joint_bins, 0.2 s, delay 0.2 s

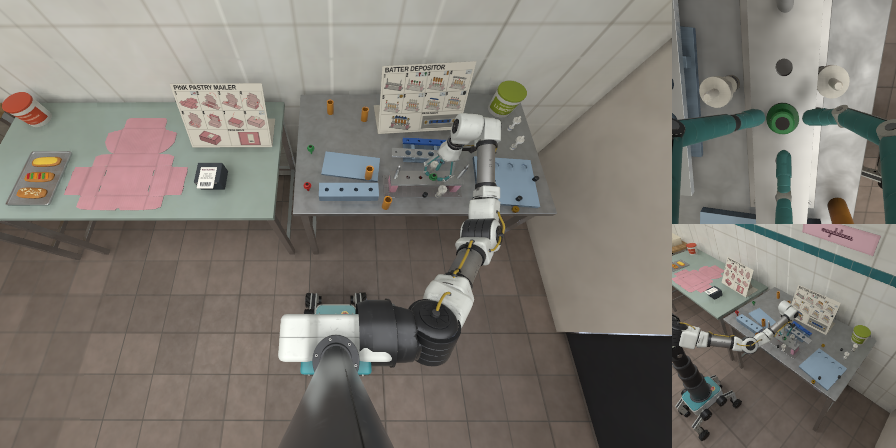R joints 57 40 -26 56 -135 104 24, 651 -432 115, 1 0 -100, -87 49 -1, 42, tips 0 -28 199, 23 14 199, -24 14 199. Torso joints 447. Base. Head 0 69. Camera 39 -10 1096, 36 0 -93, 0 -100 -1

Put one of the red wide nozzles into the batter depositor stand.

101 143 136 170 132 107 139 62 128 128 128 128 128 128 128 128 128 128 128 128 128 128 128
